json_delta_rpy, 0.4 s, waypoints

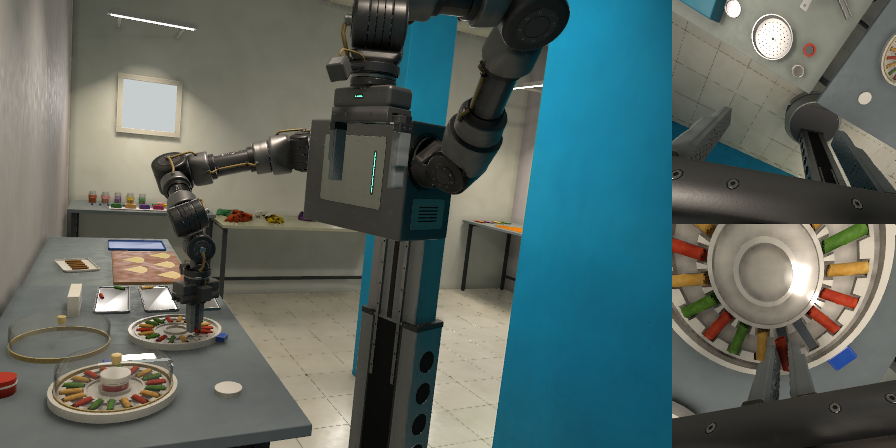R 398 -246 47, 0 0 -100, -99 -16 0, 11. L 488 404 486, 0 0 -100, 0 -100 0, 110. Base. Camera 1010 930 509, -67 -74 -13, -75 66 9

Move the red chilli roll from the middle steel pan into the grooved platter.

{"right": {"position": {"x": 0.0, "y": -0.9, "z": -17.6}}, "left": {"position": {"x": 0.0, "y": 0.1, "z": -0.1}}, "base": {"forward": 0.0, "left": 0.0, "turn_left": 0.1}}
